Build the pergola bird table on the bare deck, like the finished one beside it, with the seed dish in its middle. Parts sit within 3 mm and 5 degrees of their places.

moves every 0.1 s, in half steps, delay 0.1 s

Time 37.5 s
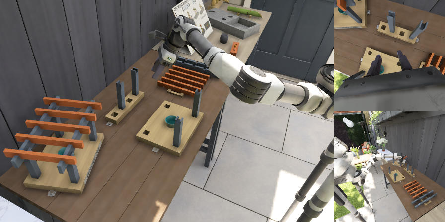C541 R487651481454589499497499600044e562609405

R417506507500538500500
R415508508500540500500
R414510509501540502500
R415514511501538502500
R428520509501530502500
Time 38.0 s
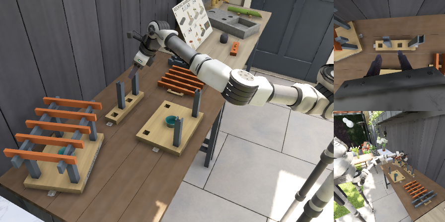C541 R465653483456589515532499595044e557618415

R447524508500524500500
R466528507500516500500
R480530507500510500500
R489524505
R495514503501502502500
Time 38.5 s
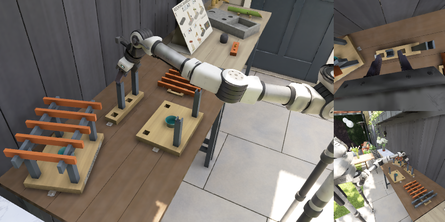C541 R456660484459589521544499590044e555623424

R498508501
R500504500
hold
hold
hold
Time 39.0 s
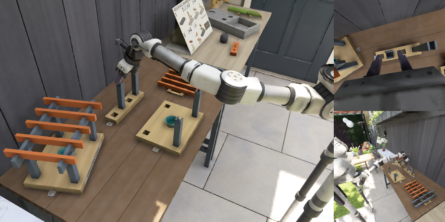C541 R456661485458588522545499589044e555624423

R497518502
R494536502
R491550504
R491552504
R492554506
